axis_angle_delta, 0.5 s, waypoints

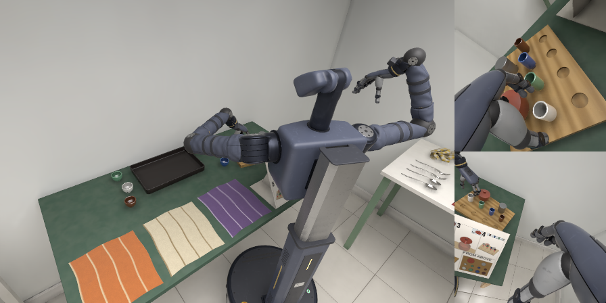R 260 -362 1322, -7 13 -99, 97 25 -3, 96, tips 15 -12 123, 21 106 124, 4 106 125, -13 107 122, -28 104 102. L 556 104 909, -1 0 -100, -24 97 0, 69, tips 15 -5 125, 24 -89 126, 6 -89 125, -10 -40 66, -21 -39 60. Base. Camera -630 534 1760, 77 -23 -59, -24 -97 7

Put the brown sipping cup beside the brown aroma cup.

right position: 0.0 0.1 0.1; rotation: -0.56 -0.78 -0.28 0.1; thumb: 0.0 0.0 0.0; index: 0.0 0.0 0.0
left position: -5.6 14.0 3.0; rotation: 0.00 0.01 1.00 26.8; gripper: 7.0; thumb: 0.0 0.1 0.0; index: 0.0 0.0 0.0; middle: 0.0 0.0 0.0; ring: 0.0 0.0 0.0; little: 0.0 0.0 0.0
base: 0.0 0.0 0.0
